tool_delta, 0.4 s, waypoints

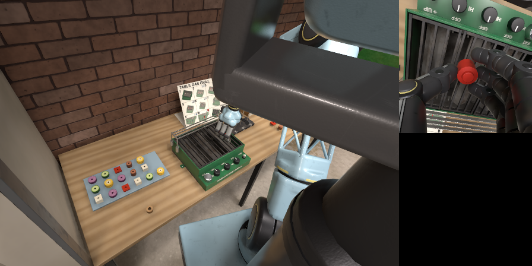R 211 737 793, -4 100 -4, -63 -5 -78, 24, tips 0 -23 175, 30 16 176, 0 25 179, -30 15 176. Base. Camera 947, 6 68 73, 100 -9 0

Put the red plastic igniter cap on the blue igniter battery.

R593437534499501503485t500506498i500499500m500487496r500500500 B500500500
